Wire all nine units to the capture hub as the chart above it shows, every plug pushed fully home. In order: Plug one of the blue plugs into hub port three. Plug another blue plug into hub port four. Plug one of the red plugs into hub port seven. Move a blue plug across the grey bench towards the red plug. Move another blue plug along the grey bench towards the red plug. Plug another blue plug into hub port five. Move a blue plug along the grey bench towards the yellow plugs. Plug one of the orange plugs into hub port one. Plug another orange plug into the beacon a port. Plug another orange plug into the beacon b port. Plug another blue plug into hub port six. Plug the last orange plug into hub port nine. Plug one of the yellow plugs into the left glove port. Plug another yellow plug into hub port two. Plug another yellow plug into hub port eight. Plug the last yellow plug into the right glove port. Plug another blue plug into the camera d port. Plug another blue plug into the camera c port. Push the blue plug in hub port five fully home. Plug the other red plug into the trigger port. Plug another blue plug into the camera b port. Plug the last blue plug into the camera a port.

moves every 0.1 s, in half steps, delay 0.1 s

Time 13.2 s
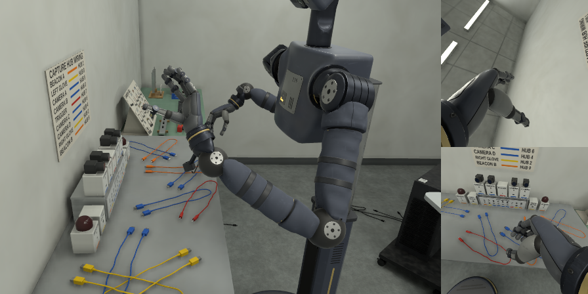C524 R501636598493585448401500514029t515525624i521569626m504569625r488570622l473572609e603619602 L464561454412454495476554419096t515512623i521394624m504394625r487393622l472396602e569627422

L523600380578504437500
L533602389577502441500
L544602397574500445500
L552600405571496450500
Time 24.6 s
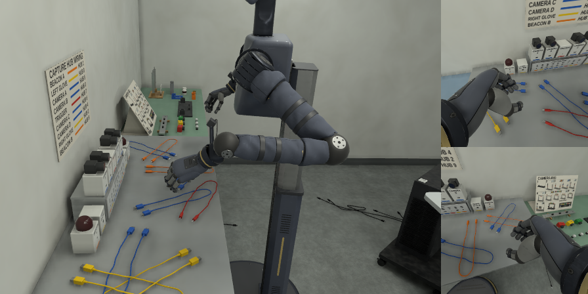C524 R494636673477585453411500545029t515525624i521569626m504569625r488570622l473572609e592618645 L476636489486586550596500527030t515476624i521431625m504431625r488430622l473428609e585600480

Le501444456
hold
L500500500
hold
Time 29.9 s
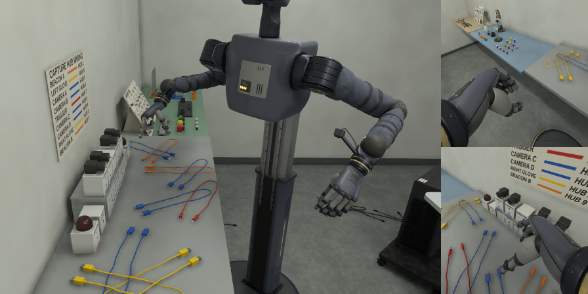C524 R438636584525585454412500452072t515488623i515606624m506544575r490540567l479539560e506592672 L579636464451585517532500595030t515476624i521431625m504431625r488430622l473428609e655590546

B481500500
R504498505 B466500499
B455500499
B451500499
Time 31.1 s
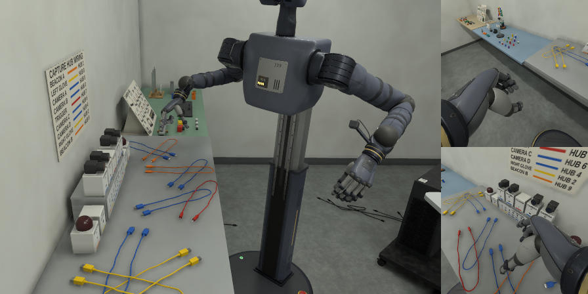C524 R455636605525585454412500452072t515488623i515606624m506544574r490540567l479539560e524592694 L597636485451586517532499595030t515476624i521431625m504431625r488430622l473428609e674590567

L503498503
hold
hold
hold
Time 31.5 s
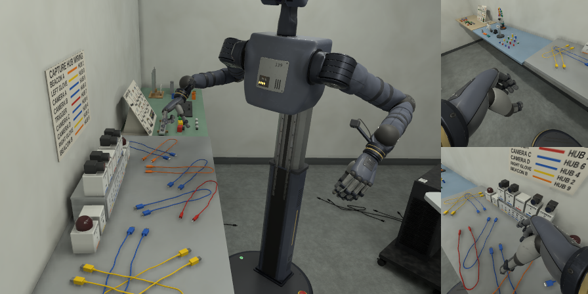C524 R456636606525585454412500452072t515488623i515606624m506544574r490540567l479539560e524591694 L598636486451585517532500595030t515476624i521431625m504431625r488430622l473428609e674590568

R497502497t500501500i500496501
R482512473501502502500t500509502i500486502e484558472
R466522445504504499500t500511501i500484501e469606442
R462518430512512498500t500515501i500487500e450600435
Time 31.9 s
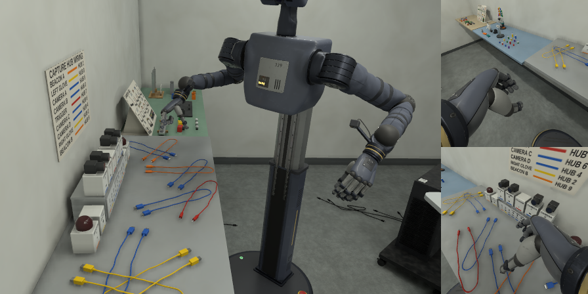C524 R454637603525586454412500452067t515490623i515600625m506544574r490540567l479539560e522597691 L598636486451585517532500595030t515476624i521431625m504431625r488430622l473428609e674590567

R465510425517522499500t500512500i500489500e434578438
R470502421521528497500t500511500i500487500e418574425
R473498418524534498500t500512500i500487500
R474498417523540496500t500512500i500488500
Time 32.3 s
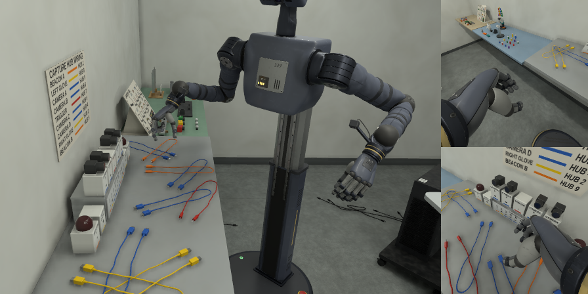C524 R447641587521590461406507466042t515506624i515582625m506544574r490540567l479539560e508617675 L597636486451586517532500595030t515476624i521431625m504431625r488430622l473428609e674590567

R476500416522542495500t500510500i500495500
R478504419518544493500t500509500i500495500
R483508425513544494500t500498500i500498500
R490514432507544496500t501508498i501487497m500500498r500500498l500500498
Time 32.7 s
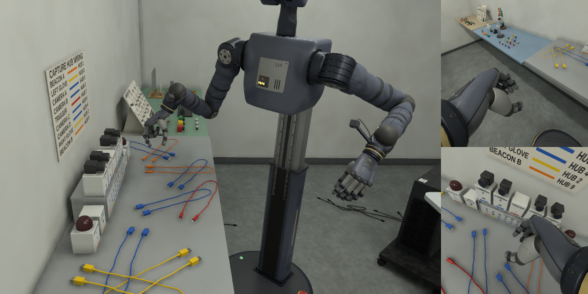C524 R441641569514595470401514499024t515519625i515572625m506544574r490540567l479539560e490630649 L598636486451586517532500595030t515476624i521431625m504431625r488430622l473428609e674590568

R493518440502546499500t501503500i500498500m500499500r500500499l500500499
R498526449498546501500t500505500m500500501
R501534455494544505500t500502500i500500501m500500501
R503542461491544508500t501518496i502483495m500501498r500501498l500500499e529510460
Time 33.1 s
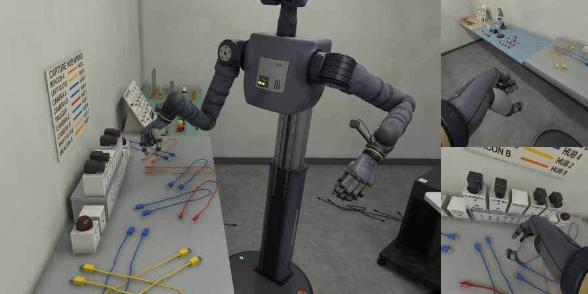C524 R439645555505595469407515534017t515523624i516567625m506543574r490540566l479539559e489635626 L598636486451586517532500595030t515476624i521431625m504431625r488430622l473428609e674590568

R507548468489544512500t500501500i500501500m500501500r500500501l500500501e528508474
R508552475489542518500i499506501m500500501r500500501e538510480
R510558481488540520500m500500501
R510564484489538525500
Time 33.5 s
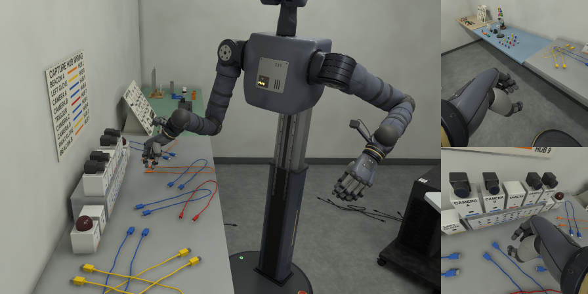C524 R440656547485592464422511561011t515529624i516564625m506544574r490540566l479539559e497637619 L598636486451586517532500595030t515476624i521431625m504431625r488430622l473428609e674590567

R511568488489536528500e529506491
R511572491492530528500e509502498
R505574496494526526500e508500488
R497570497496516517500
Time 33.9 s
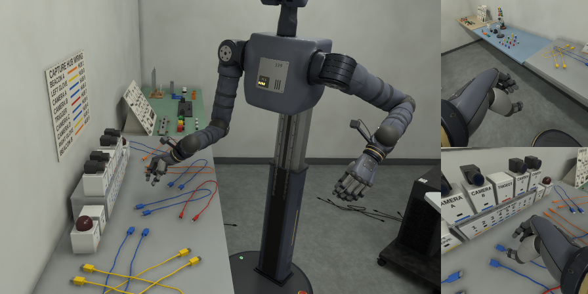C524 R441671544457583465439502580016t515525624i515568625m506544574r490540566l479539560e504638616 L598636486451585517532500595030t515476624i521431625m504431625r488430622l473428609e674590567

R493560495497506505500
R495534497498502501500
hold
hold
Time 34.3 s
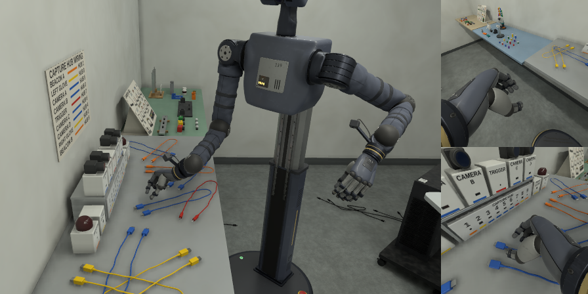C524 R440683543448579467446500584016t515525624i515568625m506544574r490540566l479539560e505638613 L598636486451586517532500595030t515476624i521431625m504431625r488430622l473428609e674590567

R501500502
hold
hold
R484506490
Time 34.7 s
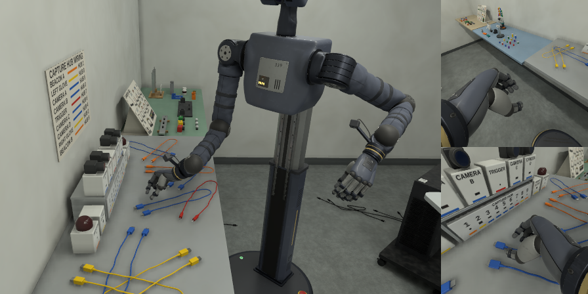C524 R440683543448579467446500584016t515525624i515568625m506544574r490540566l479539560e505638613 L598636486451586517532500595030t515476624i521431625m504431625r488430622l473428609e674590567

R470512481500498500500
R466520479500496500500
R472526482499496498500
R482526489
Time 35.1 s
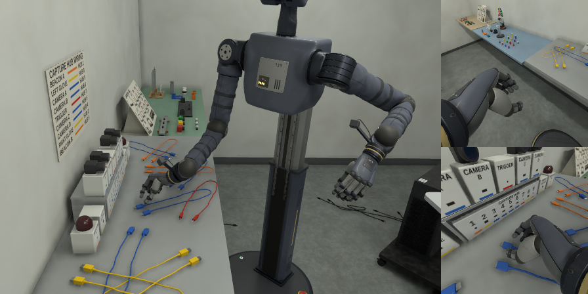C524 R434686540449579466444500583016t515525624i515568625m506544574r490540566l479539560e502637609 L598636486451586517532500595030t515476624i521431625m504431625r488430622l473428609e674590567

R493524495500498500500
R497520500
R500514500
R500512500
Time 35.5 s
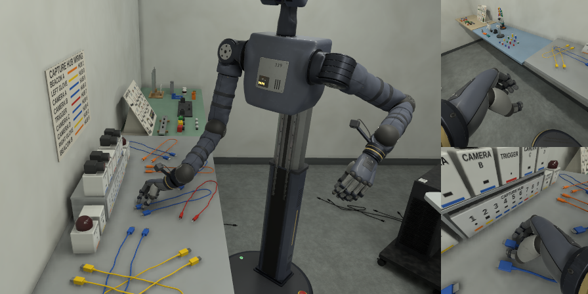C524 R432691538449579465443500582016t515525624i515568625m506544574r490540566l479539560e500637606 L598636486451585517532500595030t515476624i521431625m504431625r488430622l473428609e674590567

R500510500
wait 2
Rt499504500i500495500
hold
Rt499504500i500495500
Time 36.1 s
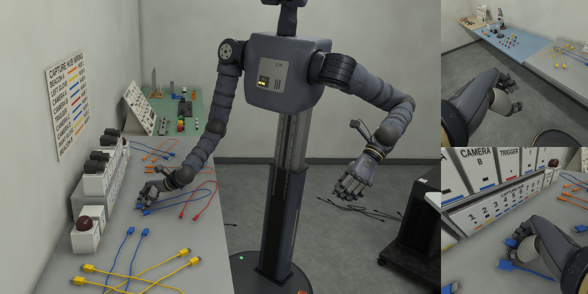C524 R432692538449579465443500582016t516525624i515568626m506544574r490540566l479539560e500637606 L598636486451585517532500595030t515476624i521431625m504431625r488430622l473428609e674590567

Rt499504500i500494500
Rt499504500i500494500
Rt499504500i500494500
Rt499504500i500492499
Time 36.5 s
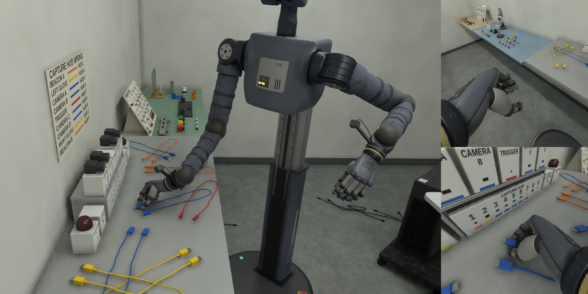C524 R432692538449579465443500582008t516530624i516563626m506544574r490540566l479539560e500637606 L598636486451585517532500595030t515476624i521431625m504431625r488430622l473428609e674590567

R500506500t499501500i500496499
Rt501517494i503482493m500500499r500500498l500500498
Rt503532486i506468484m500500497r500500497
Rt505541478i509460476l501500497
Rm500500497r500500497l501501497
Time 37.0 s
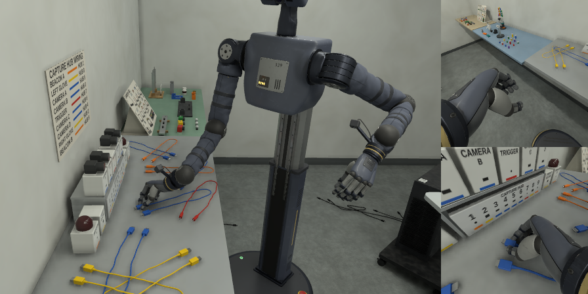C524 R432692538449579465443500582005t516532624i516559626m506544573r490540565l478539558e500637606 L598636486451585517532500595030t515476624i521431625m504431625r488430622l473428609e674590567

Rt504540479i508460476m500500497r500500497
Rm500500497r500500497l501501498
Ri509460475m500500497r500500497l500500498
hold
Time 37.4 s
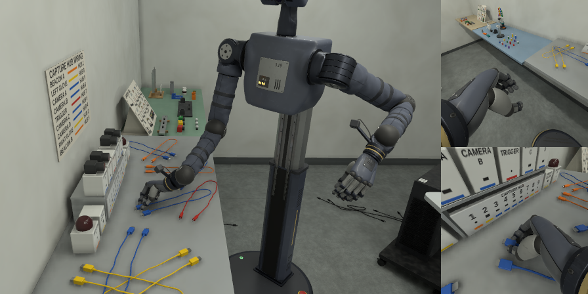C524 R432693538449579465443500582003t516533624i516559626m506544569r490540561l479540555e500637606 L598636486451585517532500595030t515476624i521431625m504431625r488430622l473428609e674590567

Rm500500497r500501497l500500498
hold
Rm500500497r500501498l500501498
Rm499496498r500497500l502498501
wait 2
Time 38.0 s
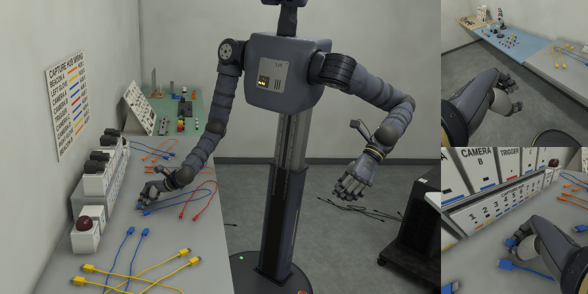C524 R432692538449579465443500582003t516533624i516559626m506544565r490540558l479540552e500637606 L598636486451585517532500595030t515476624i521431625m504431625r488430622l473428609e674590567

hold
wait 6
R500500503
R500496503
R498488501
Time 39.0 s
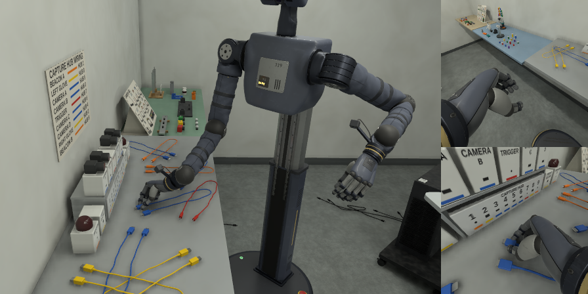C524 R432692538449579465443500582002t516533624i516559626m506540564r491538559l480538554e500637606 L598636486451585517532500595030t515476624i521431625m504431625r488430622l473428609e674590567

R497480503
R489468512e490500516
R478460524499502496500e484500524
R461458541500510487500e475498524
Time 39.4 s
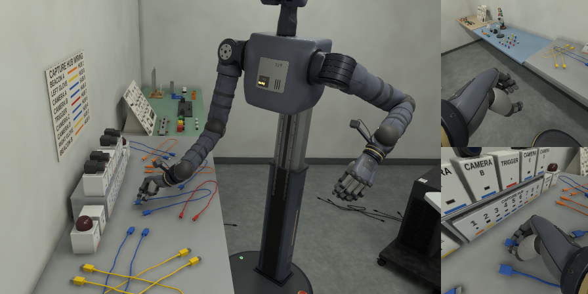C524 R430687540450579465443500582002t515533624i516559626m506540564r491538559l480538554e500637608 L598636486451585517532500595030t515476624i521431625m504431625r488430622l473428609e674590567

R446460554500516482500e453492525
R443466556499522480500e448488516
R446474554500528482500
R463484534501532492500
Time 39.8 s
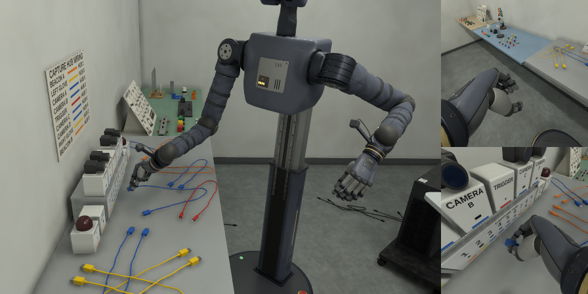C524 R419679552456585471456508590002t515533624i516559626m506540564r491538559l480538554e491635613 L598636486451586517532500595030t515476624i521431625m504431625r488430622l473428609e674590567

R485496513501534502500
R504506492503532510500
R511514475507530518500
R513520463508524519500
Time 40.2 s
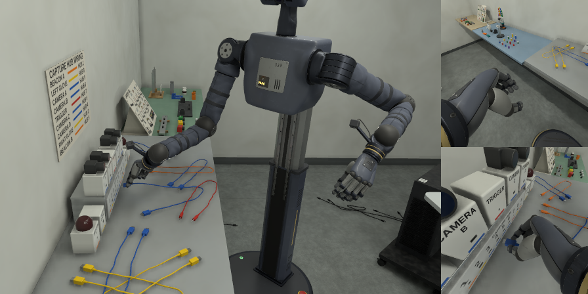C524 R416679554448584484479506598002t515533624i516559626m506540564r491538559l480538554e489634605 L598636486451586517532500595030t515476624i521431625m504431625r488430622l473428609e674590567

R509524458507518515500
R496526464505510509500
R482524476
R485514489
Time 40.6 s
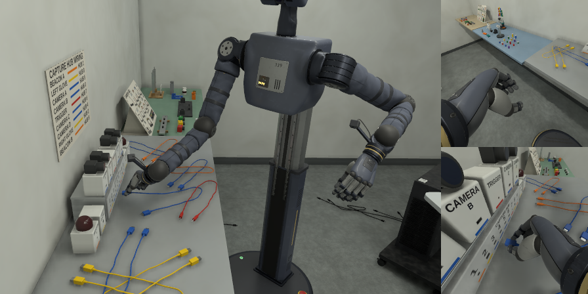C524 R416684546439579495491499600002t515533624i516559626m506540564r491538559l480538554e489629590 L598636486451586517532500595030t515476624i521431625m504431625r488430622l473428609e674590568

hold
hold
R501500502
hold
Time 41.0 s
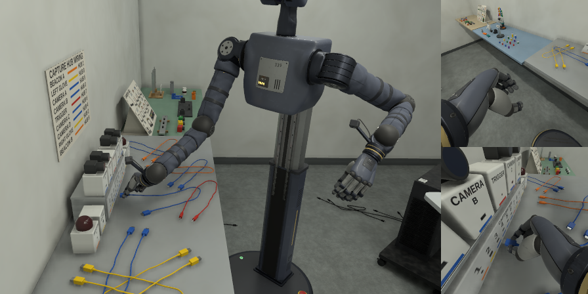C524 R415685545439579494490500600002t515533624i516559626m506540564r491538559l480538554e488627587 L598636486451586517532500595030t515476624i521431625m504431625r488430622l473428609e674590567

hold
hold
hold
R498502501
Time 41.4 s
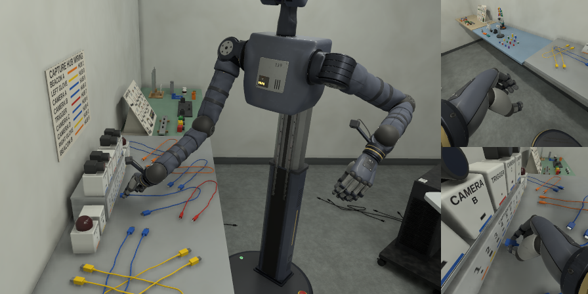C524 R415685545439579494490500600002t515533624i516559626m506540564r491538559l480538554e488628587 L598636486451586517532500595030t515476624i521431625m504431625r488430622l473428609e674590567

hold
hold
R499500498
hold
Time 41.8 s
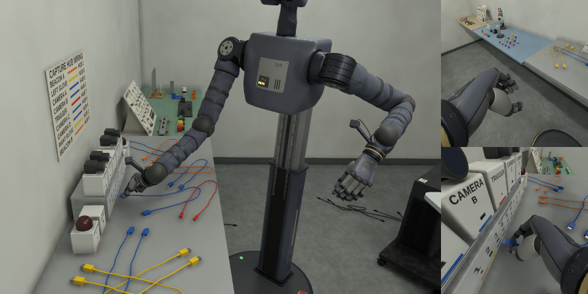C524 R415685546439579494490500600002t515533624i516559626m506540564r491538559l480538554e487627587 L598636486451586517532500595030t515476624i521431625m504431625r488430622l473428609e674590567

hold
hold
R492498499498502501500
R485498497498504501500
R485498497
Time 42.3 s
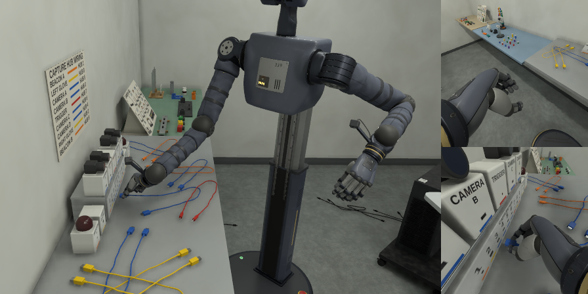C524 R414685545439579494491500600002t515533624i516559626m506540564r491538559l480538554e487627587 L598636486451585517532500595030t515476624i521431625m504431625r488430622l473428609e674590567

R490500498
R492500499
R492498499
R490498498500502500500
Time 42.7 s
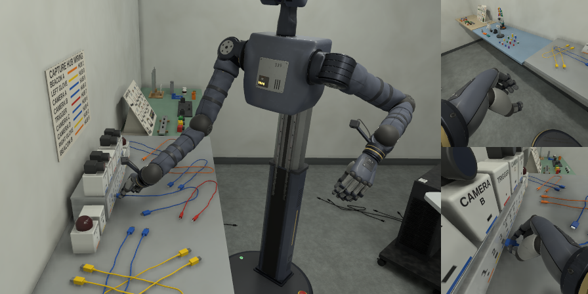C524 R411685545439579495492500600002t515533624i516559626m506540564r491538559l480538554e485625584 L598636486451586517532500595030t515476624i521431625m504431625r488430622l473428609e674590567

R487500498
hold
hold
hold
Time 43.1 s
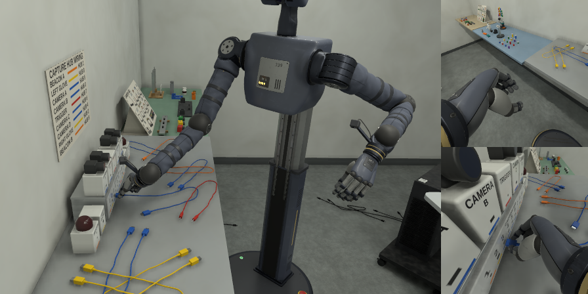C524 R411685545439579496493500600001t513534623i516560626m506540564r491538559l480538554e484624583 L598636486451585517532500595030t515476624i521431625m504431625r488430622l473428609e674590567

R492502494500506500500
R492502491501512502500
R490500488501512502500
R482498489498512501500
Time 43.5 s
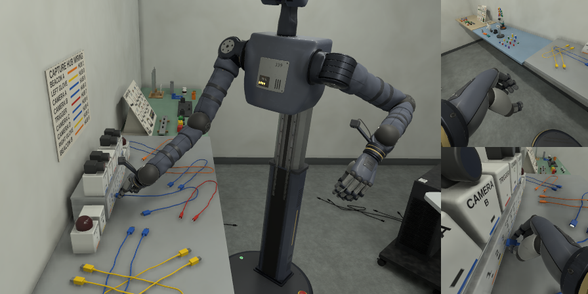C524 R410685544438579499498500600000t512535623i515561626m506540564r491538559l480538554e483621579 L598636486451585517532500595030t515476624i521431625m504431625r488430622l473428609e674590567

R474494494497512503500e484456453
R478498493498510501500e493452446
R485500492e495458454
R484498493e495470470
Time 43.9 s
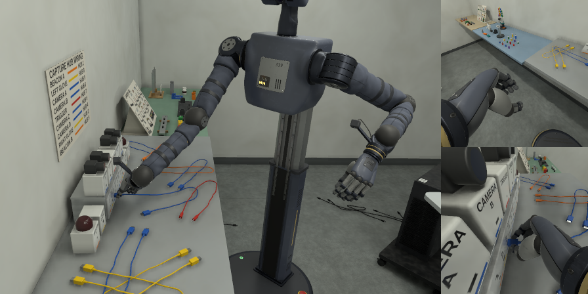C524 R408685544438578505508500600000t509538622i515563626m506540564r491538559l480538554e481613570 L598636486451585517532500595030t515476624i521431625m504431625r488430622l473428609e674590568

R485500492e495476478
R488502492500496500500e494484487
hold
hold
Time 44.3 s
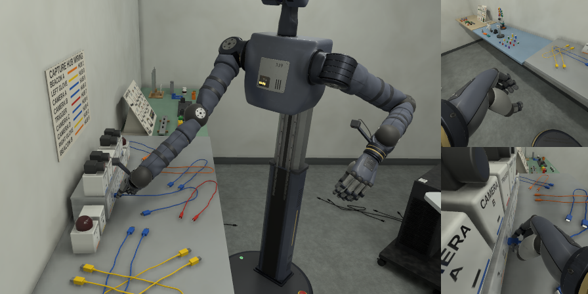C524 R408685543439579505508500600000t510540621i515565626m506540564r491538559l480538554e481608565 L598636486451585517532500595030t515476624i521431625m504431625r488430622l473428609e674590567

hold
R494502500498496501500t508526487i507461482l500500501
R501502502498492501500t503511496i503484496l500500501
R503502500498492501500t499500500i500501500l501500500
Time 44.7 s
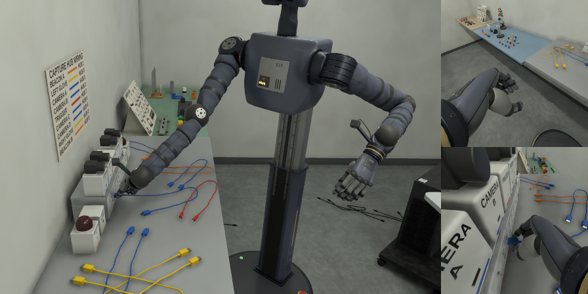C524 R409685543439579504507500600000t511540621i515565626m506540564r491538559l480538554e483610565 L598636486451585517532500595030t515476624i521431625m504431625r488430622l473428609e674590567

R501502502500494500500t499499500i499503500l501500500
R500502503500492500500t499498499i499503499e522520513
R500502506500490500500t499497499i499503499e526526518
R499502508500488500500t502492501i500502499m500501504r500501503l500500502e528526518
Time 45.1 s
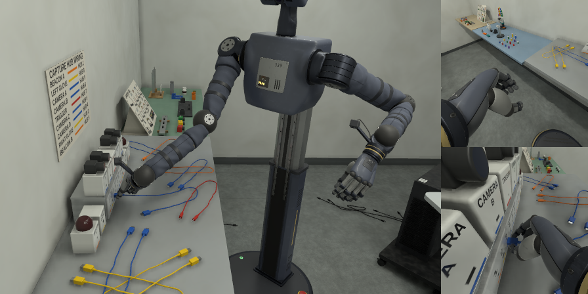C524 R409685543438579501501500600002t511537622i515568626m506540564r491538559l480538554e491615566 L598636486451586517532500595030t515476624i521431625m504431625r488430622l473428609e674590567

R501500510500488500500t503490502i500499500m501502507
Rt505490503i501497500m501502507r500502506l500501504
R500498500t503496502m500502505
Rm500501504l500501503
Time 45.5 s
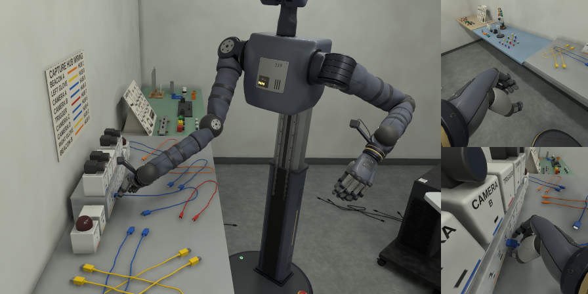C524 R409685545439579496494500600013t513527624i515569626m506542570r491539562l479538556e496620569 L598636486451585517532500595030t515476624i521431625m504431625r488430622l473428609e674590567

Rt500502500m500500502
Ri500499500m500501502r499501501
R501500502
hold
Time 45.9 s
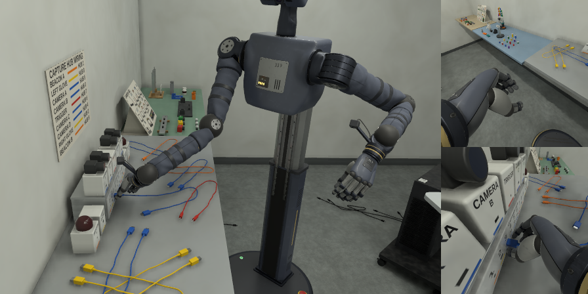C524 R409685544439579496494500600013t515527625i515567626m506543574r490540565l479539559e496619569 L598636486451586517532500595030t515476624i521431625m504431625r488430622l473428609e674590567

R500500500e493508514
Re485512523
Re484512524
Re483510523
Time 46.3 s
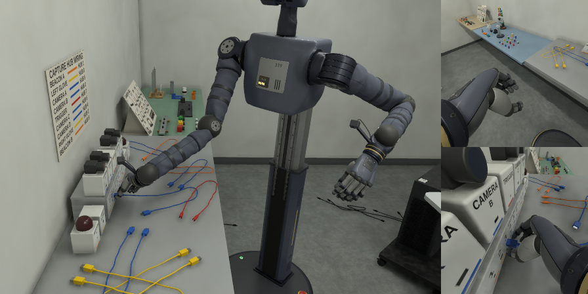C524 R409685544438579496494500600013t515527624i515567626m506543574r490540566l479539559e494621572 L598636486451585517532500595030t515476624i521431625m504431625r488430622l473428609e674590567

Re481508524
Re480506522
Re478504521
Re478504521
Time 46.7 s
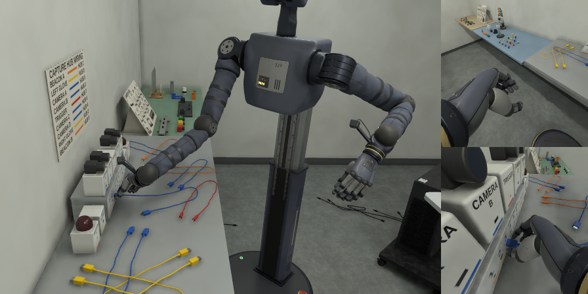C524 R409685544438579496494500600013t515527624i516567626m506543574r490540566l479539559e490623576 L598636486451585517532500595030t515476624i521431625m504431625r488430622l473428609e674590567

R503500503t500498500i499502500e483506523
R513494512500498503500e506520535
R526488525500494506500t500498500
R535490541502482514500
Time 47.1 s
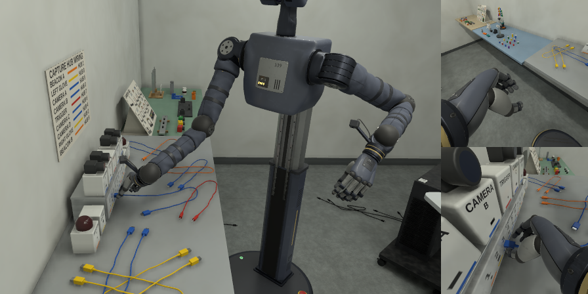C524 R411684546437578496493500600016t515525625i515568626m506544574r490540566l479539559e488625582 L597636486451586517532500595030t515476624i521431625m504431625r488430622l473428609e674590567

R534494555505472525500
R533500567503466529500
R533502569499462530500
R534504574498460528500
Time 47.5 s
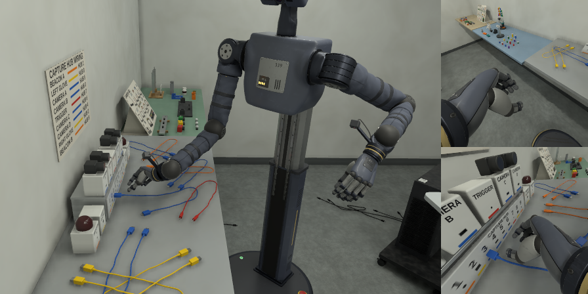C524 R418683558427566482472495596017t515525625i515569626m506544574r490540566l479539559e499636604 L598636486451585517532500595030t515476624i521431625m504431625r488430622l473428609e674590567

R537504574496460527500
R540502578497458524500
R546502582496456520500
R552500582495456510500e527452643
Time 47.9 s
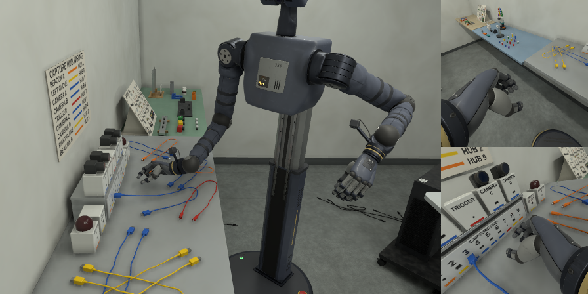C524 R427683574426552457444489582017t515525625i515569626m506544574r490540566l479539559e507637637 L598636486451585517532500595030t515476624i521431625m504431625r488430622l473428609e674590567

R556498578498456501500e579450614
R561494572505458493500e583446598
R566492562511464485500e539434595
R556490544514472483500e505438580
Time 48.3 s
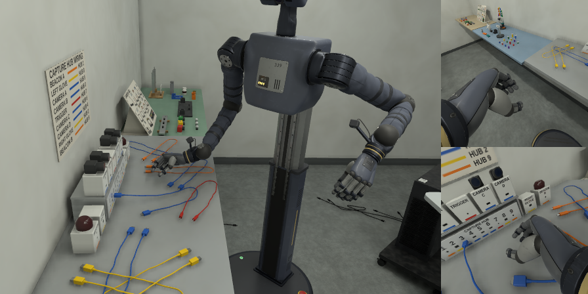C524 R441682590445554436421491560016t515525625i515569626m506544574r490540566l479539559e520626664 L598636486451585517532500595030t515476624i521431625m504431625r488430622l473428609e674590567

R546494529517480480500e491450557
R543494513520484478500e481460542
R545496504525486476500e473470530
R540504492523490481500
